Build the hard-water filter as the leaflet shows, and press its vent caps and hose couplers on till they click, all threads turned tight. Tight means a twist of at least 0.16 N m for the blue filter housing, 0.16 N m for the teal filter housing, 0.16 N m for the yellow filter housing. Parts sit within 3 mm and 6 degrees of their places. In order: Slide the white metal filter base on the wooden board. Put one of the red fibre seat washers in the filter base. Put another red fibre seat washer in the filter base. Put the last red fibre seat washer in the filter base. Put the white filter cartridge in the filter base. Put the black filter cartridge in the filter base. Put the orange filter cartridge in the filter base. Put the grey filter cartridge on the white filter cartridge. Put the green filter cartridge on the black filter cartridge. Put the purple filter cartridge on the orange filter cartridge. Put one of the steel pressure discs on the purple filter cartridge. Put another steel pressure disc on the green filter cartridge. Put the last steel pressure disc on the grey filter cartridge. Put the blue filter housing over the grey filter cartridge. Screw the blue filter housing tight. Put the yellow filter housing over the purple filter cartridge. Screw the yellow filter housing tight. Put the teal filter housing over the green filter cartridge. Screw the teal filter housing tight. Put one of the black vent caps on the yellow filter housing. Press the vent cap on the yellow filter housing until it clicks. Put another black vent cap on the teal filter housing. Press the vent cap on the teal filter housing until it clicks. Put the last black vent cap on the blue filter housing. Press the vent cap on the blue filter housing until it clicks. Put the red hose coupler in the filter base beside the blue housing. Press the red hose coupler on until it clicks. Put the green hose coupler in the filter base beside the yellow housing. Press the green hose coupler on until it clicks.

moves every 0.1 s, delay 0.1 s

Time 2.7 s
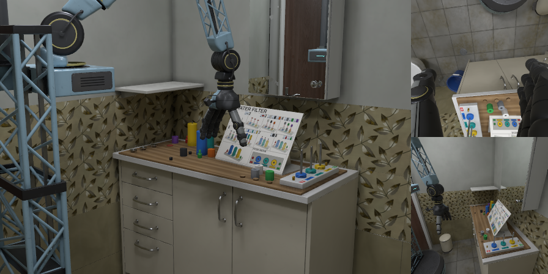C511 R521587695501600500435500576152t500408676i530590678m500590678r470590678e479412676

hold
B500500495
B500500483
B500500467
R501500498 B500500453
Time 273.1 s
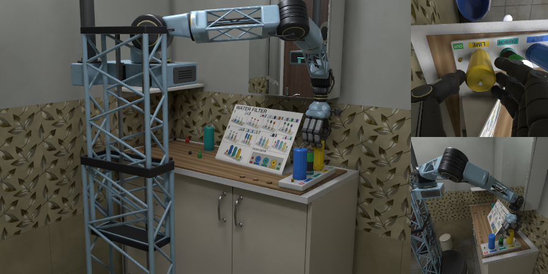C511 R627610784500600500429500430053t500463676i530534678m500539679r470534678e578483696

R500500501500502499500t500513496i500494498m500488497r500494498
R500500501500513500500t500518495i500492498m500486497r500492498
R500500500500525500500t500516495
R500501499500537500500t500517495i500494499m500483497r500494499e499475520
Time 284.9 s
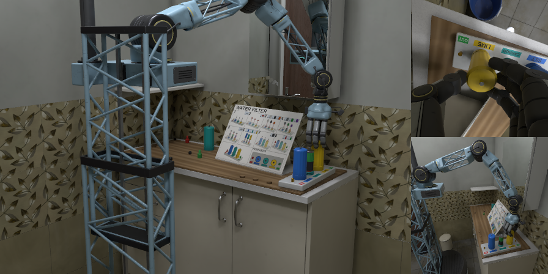C511 R628611784500600500454500411049t500467675i530524676m500539678r470525676e549457781

R500500499500517500500
R500500500500517500500
R500500500500517500500
R500500499500517500500
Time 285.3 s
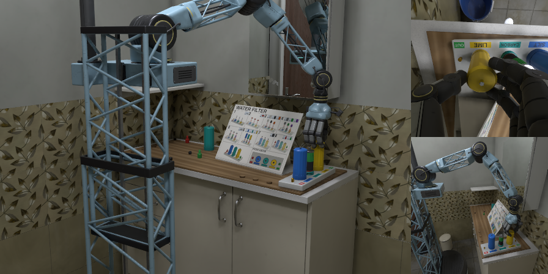C511 R628611784500600500433500426049t500467675i530524676m500539678r470525676e548459784

R500500500500517500500
R500500500500517500500
R500500499500517500500
R500500499500517500500
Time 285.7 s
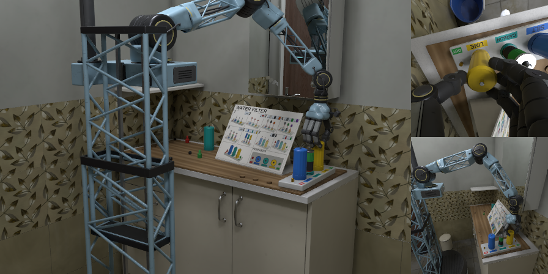C511 R628611784500600500416500445049t500467675i530524676m500539678r470525676e546460787

R500500499500517500500
R500500499500517500500
R500500500500517499500
R500499499500517499500
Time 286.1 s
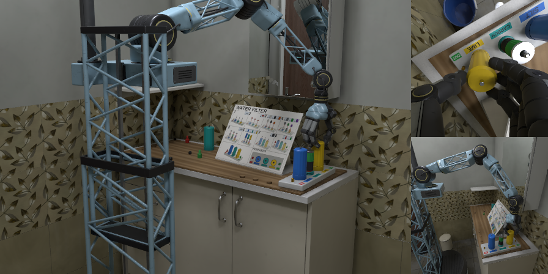C511 R628611784500600500405500468049t500467675i530524676m500539678r470525676e545462789

R500499499500517500500
R500500499500517500500
R500499500500514500500
R500499500
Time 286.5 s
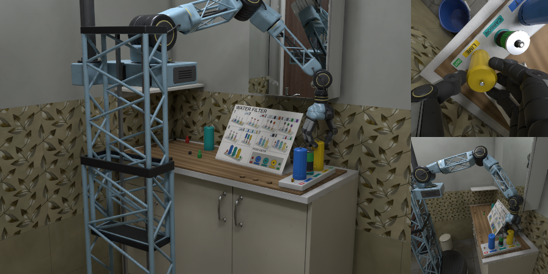C511 R628611784500600500400500493049t500467675i530524676m500539678r470525676e543464791

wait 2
Rt500510497i500499499m500488498r500497499
R500498500t500501500i500499500m500499500r500499500
Rt500499500i500501500m500501500r500501500
R499498500500498500500
